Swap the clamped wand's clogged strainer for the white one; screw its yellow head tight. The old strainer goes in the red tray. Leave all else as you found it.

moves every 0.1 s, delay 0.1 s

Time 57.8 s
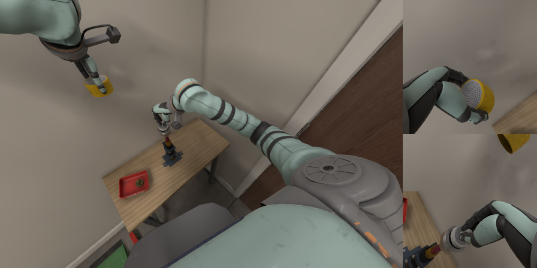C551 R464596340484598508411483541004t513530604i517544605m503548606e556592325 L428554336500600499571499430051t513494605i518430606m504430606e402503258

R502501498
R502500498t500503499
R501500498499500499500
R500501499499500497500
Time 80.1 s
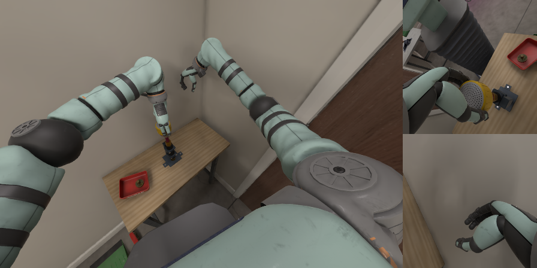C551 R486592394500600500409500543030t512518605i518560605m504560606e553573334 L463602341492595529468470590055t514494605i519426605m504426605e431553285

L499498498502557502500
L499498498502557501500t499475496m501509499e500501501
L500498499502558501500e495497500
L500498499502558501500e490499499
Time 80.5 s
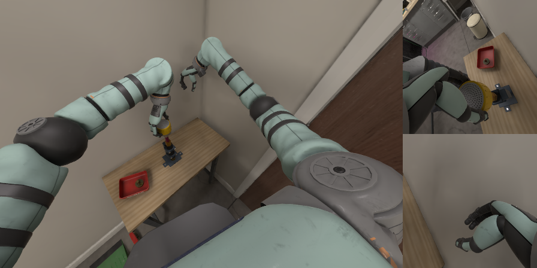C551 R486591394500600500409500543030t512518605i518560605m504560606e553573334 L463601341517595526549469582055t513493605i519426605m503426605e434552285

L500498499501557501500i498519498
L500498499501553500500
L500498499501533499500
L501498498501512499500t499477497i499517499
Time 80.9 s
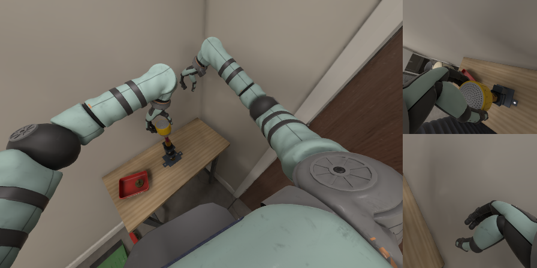C551 R486591394500600500409500543030t512518605i518560605m504560606e553573334 L463601341530595506593470522055t513493604i518426605m503426605e429555284

L501498497
L501498497501500499500
Lt499483499i499512500m501506500
Lt500494500i499504500m500502500
Lt500501500i500499500m500499500
L501498497501498499500t500501500i500499500m500499500
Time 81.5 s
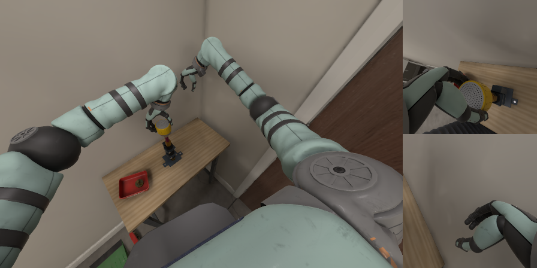C551 R486591394500600500409500543030t512518605i518560605m504560606e553573334 L463601341530595505594470517056t513494605i519425605m503425605e428557284

L501498497501493499500t500502500i500499500m500499500
L501499496500473499500t500502500i500499500m500498500
L501499496500453499500t500506500i499497500m500496500
L501498497500445499500t499505500i499496500
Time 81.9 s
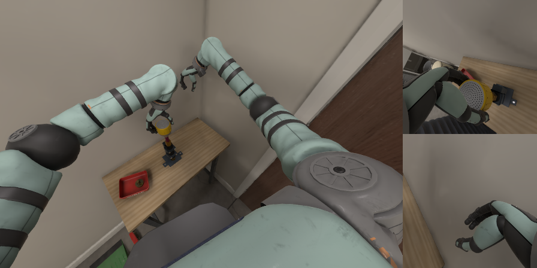C551 R486591394500600500409500543030t512518605i518560605m504560606e553573334 L464602341529595512588469535061t514496605i519422605m503423605e429554285

L501497497500443500500t499503500m500499500
L500497497500443500500i499501500m500501500
L501498497500443499500
L501499498500444499500t500499500
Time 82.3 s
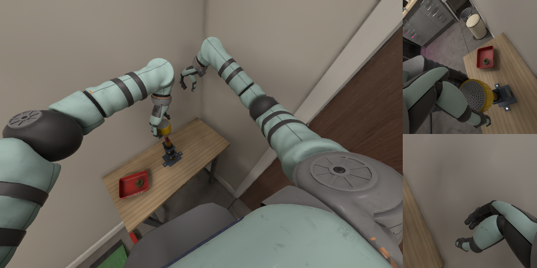C551 R486591394500600500409500543030t512518605i518560605m504560606e553573334 L464601341510595530530468590069t513501605i518419605m503420605e433548286

L501498498500444500500i500501500
L501498499500443500500
L501499499500443499500e483495498
L500499499500444499500
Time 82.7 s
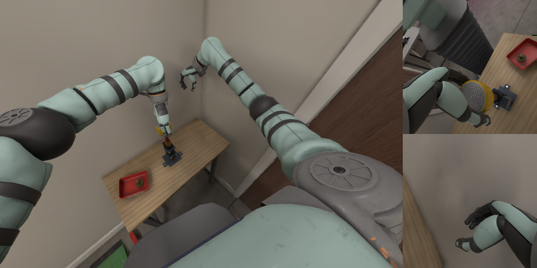C551 R486591394500600500409500543030t512518605i518560605m504560606e553573334 L464601341483595527449468580066t513500605i518421605m503421605e430547285

L500498500500444499500e477499494
L500498500500443499500
L499498500500443500500
L499499500500444500500
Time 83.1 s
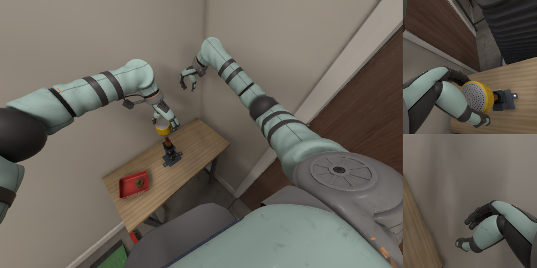C551 R486592394500600500409500542030t512518605i518560605m504560606e553573334 L464602341469595504406469512066t513500605i518421605m503421605e420544282

L499499500500444499500e490477494
L499498500500443499500
L499498500501443499500
L498498499501444499500e515464497
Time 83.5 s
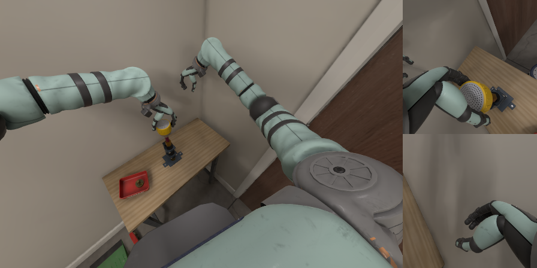C551 R486592394500600500409500543030t512518605i518560605m504560606e553573334 L464602342477595479431469435066t513500605i518421605m503421605e415533280

L498498499500443499500
L498498499500443499500
L497498498500443500500
L497498498500443500500e540482501
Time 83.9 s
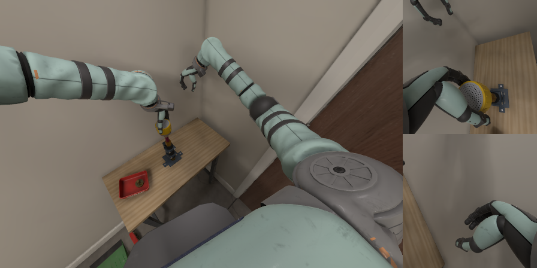C551 R486591394500600500409500543030t512518605i518560605m504560606e553573335 L464602341502595469505469405066t513500605i518421605m503421605e425518279

L498498498500443500500e532494503
L499498497500442500500e514510506
L498499496500446500500e502519508
L498499497500467500500e500515506
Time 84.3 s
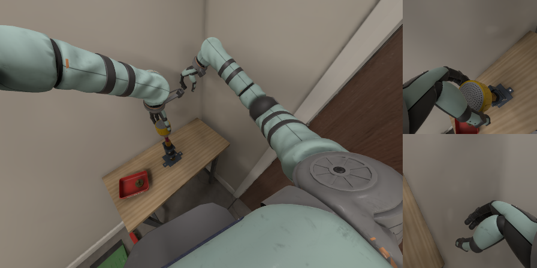C551 R486591394500600500409500543030t512518605i518560605m504560606e552573335 L463601342525595482577469444066t513500605i518421605m503421605e436515280

hold
hold
hold
hold
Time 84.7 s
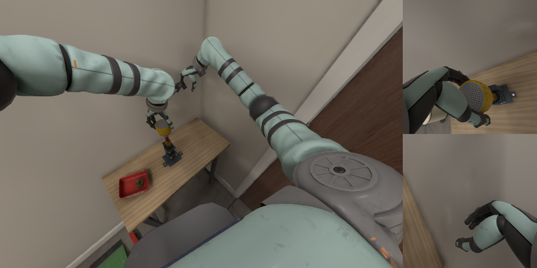C551 R486591394500600500409500543030t512518605i518560605m504560606e553573334 L464601341530595490590469468066t513500605i518421605m503421605e437517281

L499499499t500498500i500504500m500503500
L499500499t500492500i500509500m500508500
Lt500497500i500503500m500501500
Lt500488500i500508501m500503500
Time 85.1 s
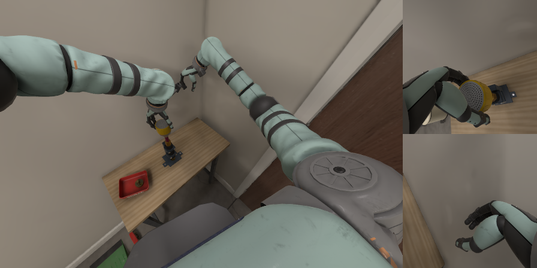C551 R486591394500600500409500543030t512518605i518560605m504560606e553573335 L463601341529595490590469468061t513497605i518424605m503424605e437518281

L501498498500502500500t501475498i500516500m500507499
L501498499500507500500t502466494i499523498m500511498
L500499500500526500500i499524497
L500499500500546499500t502467492i499528496m501515498
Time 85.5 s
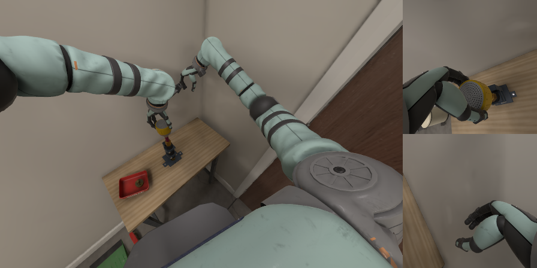C551 R486591394500600500409500543030t512518605i518560605m504560606e553573335 L464601342528595489588470464055t513492605i518425605m503425605e436518281

L501499500500554499500
L501499500499555499500
L502499500499555499500
L503499499499555499500e473526498
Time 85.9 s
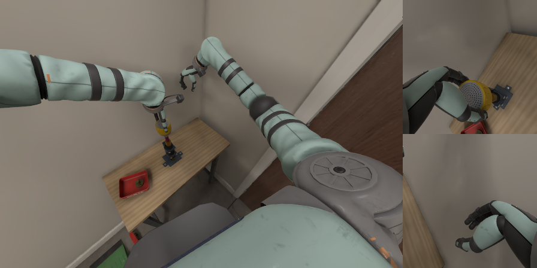C551 R486591394500600500409500543030t512518605i518560605m504560606e553573335 L464602342511595472538470412054t513492605i517425605m503426605e423523280

L503498498499555499500
L503499498499552500500
L502499498499539500500
L502498498498526500500t502465492i500525496m501512498
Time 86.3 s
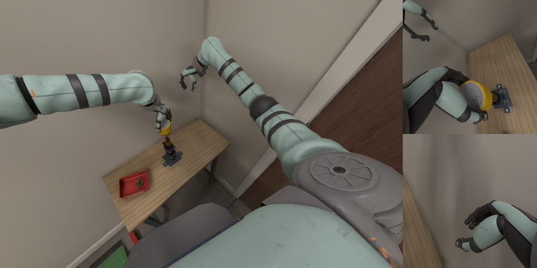C551 R486591394500600500409500543030t512518605i518560605m504560606e553573335 L464602342487596474461471413054t513493605i517426605m503427605e413534279

L502498498498520500500
L502498498498519500500
L502498498499518501500
L502498498499518501500t501466493i499524497
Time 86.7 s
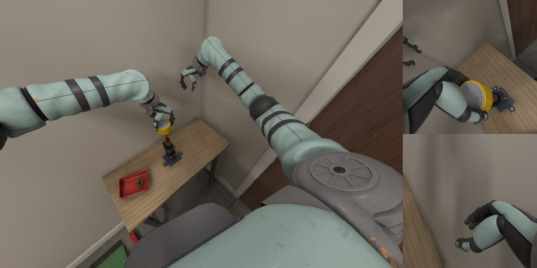C551 R486591394500600500409500543030t512518605i518560605m504560606e553573335 L464602342480596479433471432054t513493605i518427605m503427605e412540279

L502498498498519501500
L502498498499519502500
L502498497499518502500
L502498497499518501500
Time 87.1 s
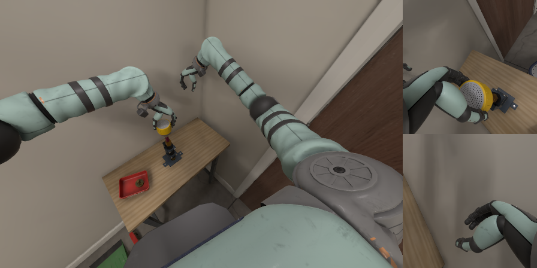C551 R486591394500600500409500543030t512518605i518560605m504560606e553573335 L464602342474596487416471454054t513493605i518427605m503427605e413545280

L502498498499519501500
L502498497499519502500
L502498497499518502500e512501505
L502498497499518502500
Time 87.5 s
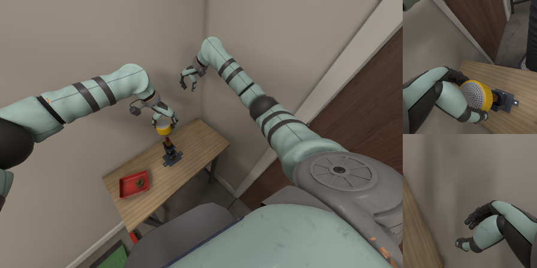C551 R486591394500600500409500543030t512518605i518560605m504560606e553573335 L464602342471596494407471479054t513493605i518426605m503427605e415548281

L501498497500518502500
L501498497500519502500
L502498497500519502500
L501498497500521502500
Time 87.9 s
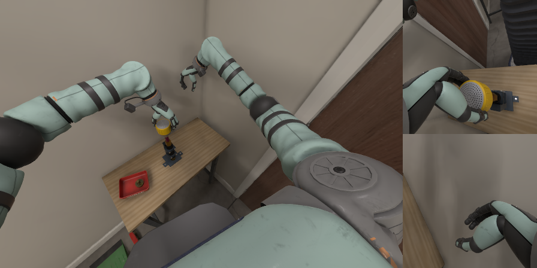C551 R486591394500600500409500543030t512518605i518560605m504560606e553573334 L464602341471596503405471506054t513493605i518426605m503427605e418549282

L501498497500534502500
L501498496500548502500
L500498496501554502500
L500498496501556502500
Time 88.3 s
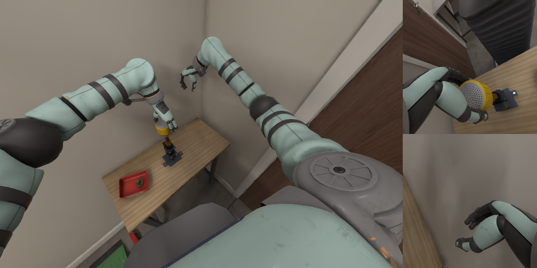C551 R486591394500600500409500543030t512518605i518560605m504560606e553573334 L464602341476596517420471552054t513493605i518426605m503427605e425551284

L499498496501556503500
L499498497502556503500e519498503
L499498498502556502500
L498498498501554501500
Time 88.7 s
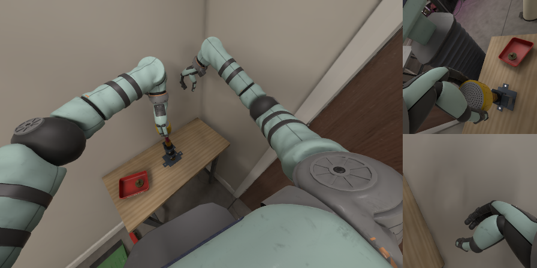C551 R486591394500600500409500543030t512518605i518560605m504560606e553573334 L464602341497595530487470594055t514493605i518426605m503427605e433552285

L499498498502543501500
L499498499502532501500e497500500
L499498499502528501500t498466492i500525496
L499498499502527500500e493498499
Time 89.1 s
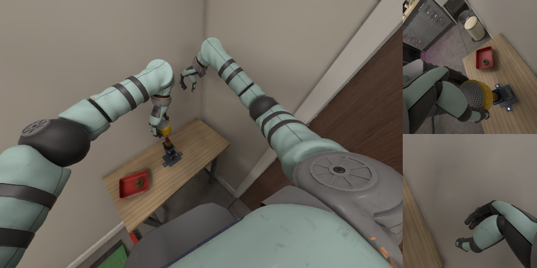C551 R486592394500600500409500543030t512518605i518560605m504560606e553573334 L464602341516595525548470582054t516493605i517426605m503427605e434553286

L499498499502527500500t495466492
L499498499502527500500
L498498500502527500500t491469493i501525497m502510499
L498498500502526499500t487471494i502523498
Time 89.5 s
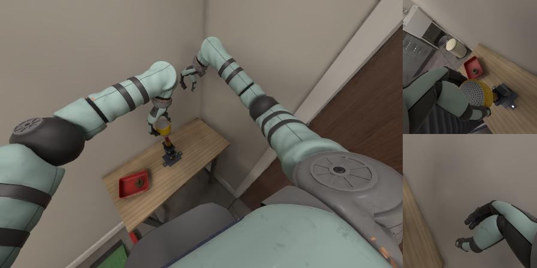C551 R486591394500600500409500543030t512518605i518560605m504560606e553573335 L464602341525595517576470557053t521492604i515425605m501428605e432553285

L498498501502521499500t486473494i504522498m504509499
L497498501503515500500t486474495
L496498503503511500500t493477496i505521499m504508499
L496498505502510499500t506480497i503519499m501506499
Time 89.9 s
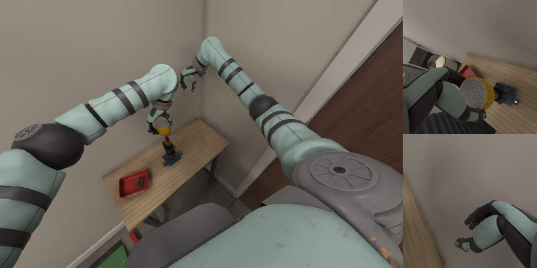C551 R486591395500600500409500542030t512518605i518560605m504560606e552573336 L464602341529595509590470533050t507489604i514424605m502429605e429556286

L496498506502510499500t510488499i503515500m501503499
L496498507502510500500t509493500i503512500m501501499
Lt508494500i503511500m501501500
L498498504501502499500t508488500i503514500m501503500
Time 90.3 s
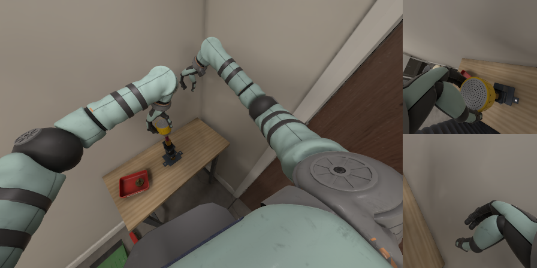C551 R486591395500600500409500543030t512518605i518560605m504560606e552573336 L464602342530595506593470520050t505489604i515425605m502429605e428558286

Lt509479497i502519499m501506499
Lt509472495i502523498m501509499
L500499500500500500500t509471494i502524497
hold
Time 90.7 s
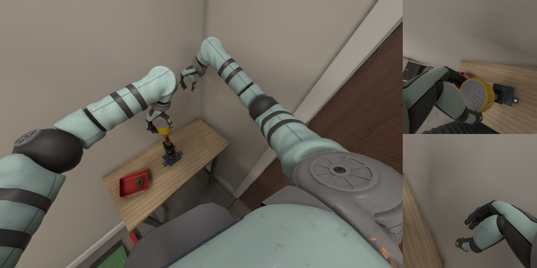C551 R486591395500600500409500542030t512518605i518560605m504560606e552573336 L464602342530595506594470518050t504490604i515425605m502429605e428558285

hold
hold
L499498503t507476496i501520498m501507499
L499498505501499498500t503490499i501508500m500503499
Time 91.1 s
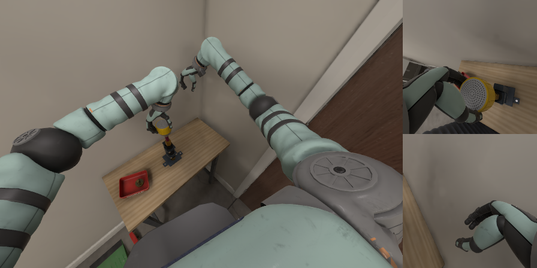C551 R486591395500600500409500543030t512518605i518560605m504560606e552573336 L464602341529596505594471518049t505489604i516426605m503429605e428558285

Lt500501500i500499500m500499500
hold
L499499503501498499500t502501500i501499500m501499500
L499499501501493499500t502501500i501499500m501499500
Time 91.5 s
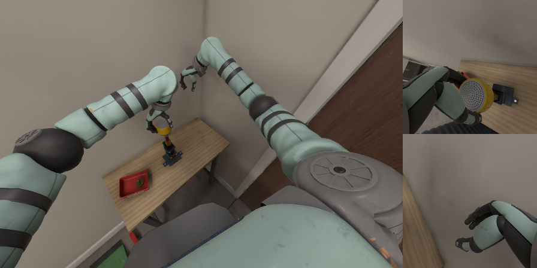C551 R486591395500600500409500543030t512518605i518560605m504560606e552573335 L464602342530595506594470518054t502491603i515423605m502427605e428558285

L500498498500478499500t503503500i501497500m501498500
L500498497500463499500t507509501i501494501m502494501
L500498497501456500500t510510501i501496501m502494500
L501498496501454500500t508506501i501500500m501496500
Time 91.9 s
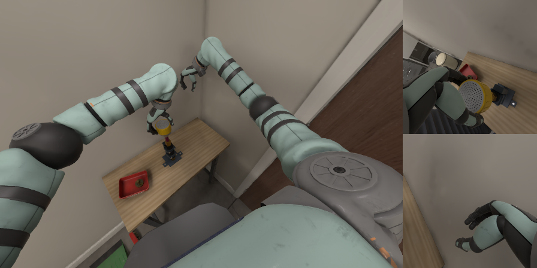C551 R486591394500600500410500543030t512518605i518560605m504560606e553573334 L464602341527595515583469547063t505496604i516418605m503422605e430554285

L501497496500455499500t504500500i501504500m500501500
L501497497500459499500t501498500i501504500
L500498498500475500500
L499499498500491500500m500501500
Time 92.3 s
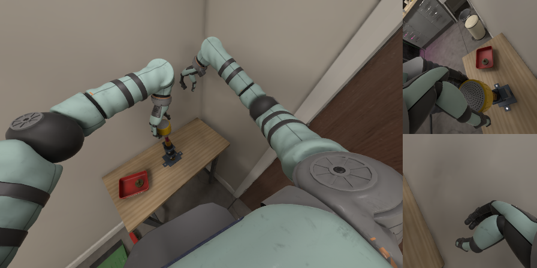C551 R486591394500600500410500543030t512518605i518560605m504560606e553573334 L464602341512595529535469588068t513501604i517420605m503420605e434549286

hold
hold
hold
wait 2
L499498497
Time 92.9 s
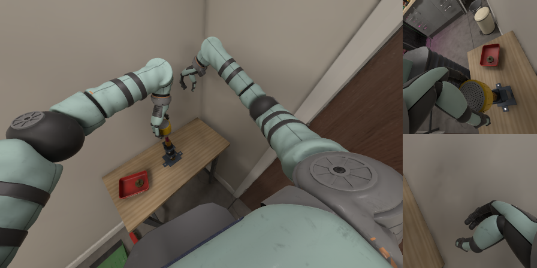C551 R486591394500600500409500543030t512518605i518560605m504560606e553573334 L464602341509595530528469591067t513500604i518421605m503421605e434549286

hold
hold
hold
L500498499500501500500t500493500i500505500m500505500
Lt500489500i500511500m500511500
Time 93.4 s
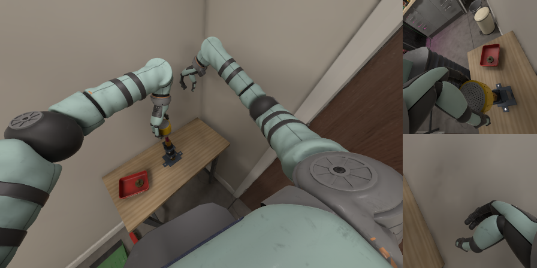C551 R486591394500600500409500543030t512518605i518560605m504560606e553573334 L464602341509595530528469591067t513500604i518421605m503421605e433549286

Lt500494500i500503500m500502500
L499499498t500485500i500509501m500503500
L499499498500502500500t501472497i499518500m500507499
L499498498500503500500t502465493i499523498m500511498
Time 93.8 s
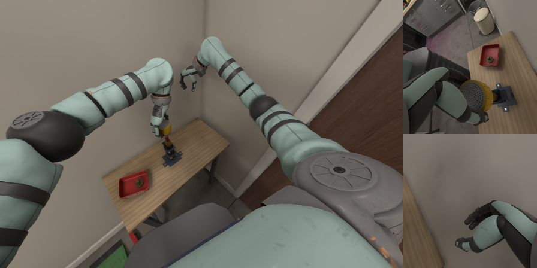C551 R486591394500600500409500543030t512518605i518560605m504560606e553573335 L464602341510595530529469591057t513495604i518425605m503425605e434549286

L499498498500504500500
L499499498501506500500t502465491i500526496m501512498
L499499498501514500500t501465491
L498499498501523500500t499466491
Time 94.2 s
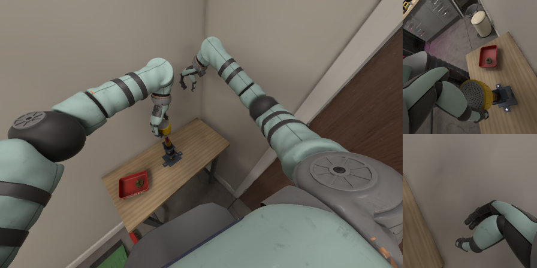C551 R486591394500600500409500543030t512518605i518560605m504560606e553573334 L464602341511595528535470589054t515492605i517425606m502427605e434549286

L497498498501526500500t496465491
L496498499501526500500t492466492
L496499500502521500500t487468493i503525497m503509499
L498498499501493500500t487470493i504523498
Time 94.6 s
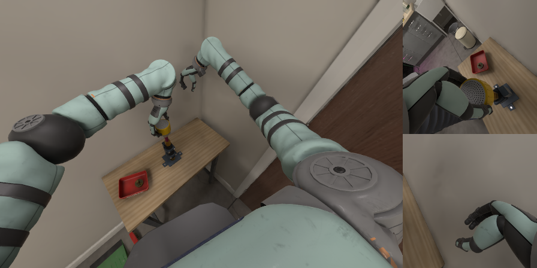C551 R486591394500600500409500543030t512518605i518560605m504560606e552573335 L464602341521595522562470572052t522491604i514425605m501429605e432551286

Lt488470493
Li503524498m502508499
hold
L497498498
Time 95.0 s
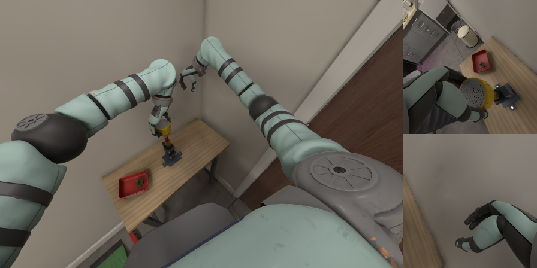C551 R486591394500600500409500543030t512518605i518560605m504560606e552573334 L464602341519596522557471577053t514491605i516425605m503428605e434550286

L497498498503501500500t495481497i501515499m501505499
L496498499504499500500t499497500i500502500m500501500
L495498499505496500500t500501500i500499500m500499500
L494498499504494500500t500501500i500499500m500498500
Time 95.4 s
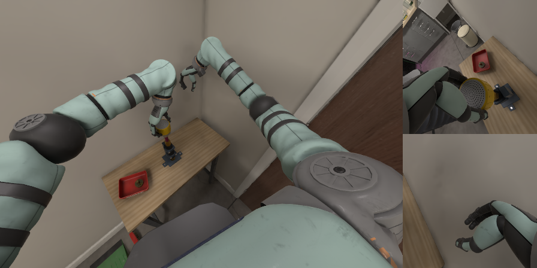C551 R486591394500600500409500543030t512518605i518560605m504560606e552573334 L464602341518595524555470578055t514493605i515424605m502428605e433550286

L495495500503494500500t501500500i500498500m500498500
L497488499503496499500t502500500i500497500m500498500
L502477498504499497500t501507499i501493500m501494500
L511464498506500496500t500512499i501492500m501487500
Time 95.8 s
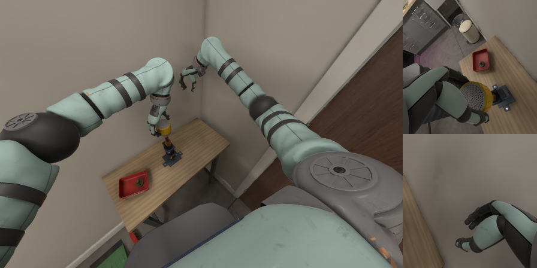C551 R486591394500600500409500543030t512518605i518560605m504560606e553573334 L463600341516594529549467581061t513496604i515422605m502424605e431549285

L521458499508500495500t499513499i502494500m501487500
L533462501509501495500t499508500i501495499m501492500
L536471502508500495500i501497499m500499500
L528481502505500496500i501499500m500501500
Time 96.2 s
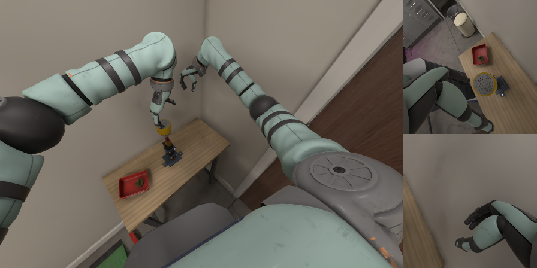C551 R486591394500600500409500543030t512518605i518560605m504560606e553573335 L472584343522589540546455576081t513509604i517413605m503411605e432540285

L515488501503500498500
L505494499
hold
hold
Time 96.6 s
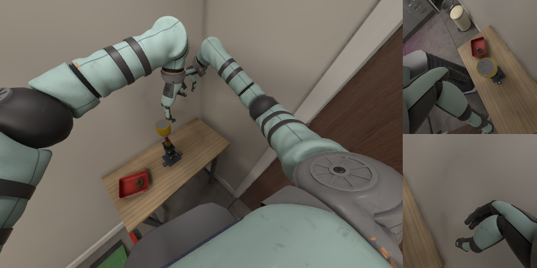C551 R486591394500600500409500543030t512518605i518560605m504560606e552573334 L480578344525586544545449574081t513510603i518412604m503412605e436538286

hold
hold
hold
hold
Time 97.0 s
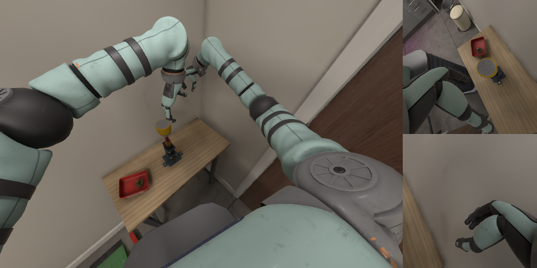C551 R486591394500600500409500543030t512518605i518560605m504560606e553573334 L481578344525586544545449574081t513510603i518412605m503412605e436538286

hold
L499498498
hold
hold
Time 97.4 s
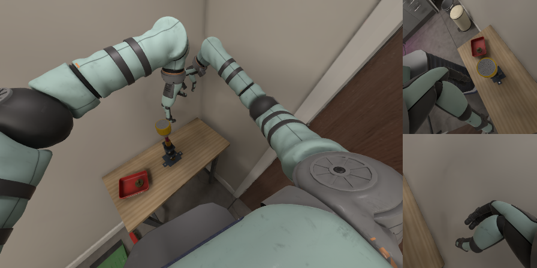C551 R486591394500600500409500543030t512518605i518560605m504560606e553573334 L481578344525586544545449574081t513510603i518412605m503412605e436538286

hold
hold
hold
hold
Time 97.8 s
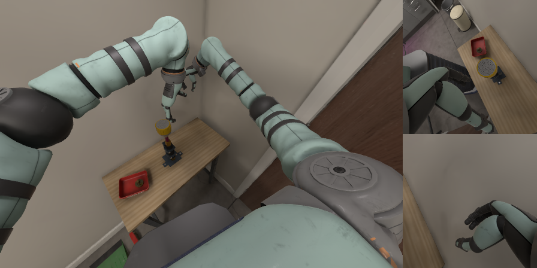C551 R486591394500600500409500543030t512518605i518560605m504560606e553573334 L481578344525586544545449574081t513510603i518412605m503412605e436538286

done
